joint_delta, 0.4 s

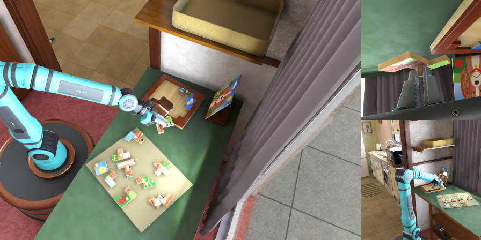R joints -12 -8 123 -29 18 35, 702 108 95, 76 2 -65, -3 100 0, 10. Camera 783 -594 1239, 0 54 -84, 99 13 8

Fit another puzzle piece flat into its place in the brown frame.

R438537466890468032491
